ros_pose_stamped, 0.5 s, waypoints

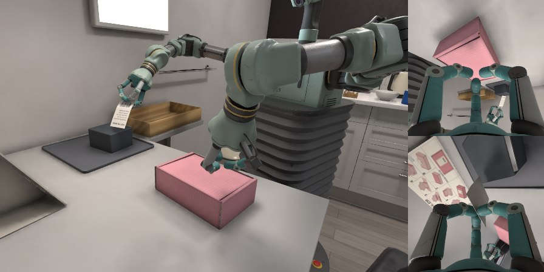R 624 -320 185, 68 28 -67, -65 66 -38, 0, tips 0 -5 131, 9 6 130, -7 5 131. L 601 196 144, -13 -40 -91, 96 16 -21, 13, tips 0 15 133, 13 -7 132, -12 -7 132. Base. Camera 924 550 381, -58 -74 -34, -80 60 5
right_pose: {position: {x: 0.6242, y: -0.3200, z: 0.1849}, orientation: {x: -0.413, y: 0.816, z: -0.030, w: 0.403}}
right_gripper: {position: 0.0003}
right_thumb: {thumb_x: 0.0000, thumb_y: -0.0049, thumb_z: 0.1312}
right_index: {index_x: 0.0093, index_y: 0.0057, index_z: 0.1300}
right_middle: {middle_x: -0.0073, middle_y: 0.0047, middle_z: 0.1305}
left_pose: {position: {x: 0.6008, y: 0.1964, z: 0.1439}, orientation: {x: 0.614, y: 0.759, z: -0.201, w: 0.077}}
left_gripper: {position: 0.0132}
left_thumb: {thumb_x: 0.0000, thumb_y: 0.0149, thumb_z: 0.1327}
left_index: {index_x: 0.0127, index_y: -0.0072, index_z: 0.1324}
left_middle: {middle_x: -0.0125, middle_y: -0.0071, middle_z: 0.1321}
base: {forward: 0.0000, left: 0.0000, turn_left: 0.000}

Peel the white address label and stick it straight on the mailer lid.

right_pose: {position: {x: 0.5958, y: -0.1188, z: 0.1962}, orientation: {x: -0.382, y: 0.834, z: -0.067, w: 0.392}}
right_gripper: {position: 0.0000}
right_thumb: {thumb_x: 0.0000, thumb_y: -0.0019, thumb_z: 0.1292}
right_index: {index_x: 0.0064, index_y: 0.0037, index_z: 0.1280}
right_middle: {middle_x: -0.0035, middle_y: 0.0017, middle_z: 0.1276}
left_pose: {position: {x: 0.6012, y: 0.1973, z: 0.1436}, orientation: {x: 0.614, y: 0.759, z: -0.202, w: 0.078}}
left_gripper: {position: 0.0140}
left_index: {index_x: 0.0133, index_y: -0.0077, index_z: 0.1329}
left_middle: {middle_x: -0.0130, middle_y: -0.0074, middle_z: 0.1325}
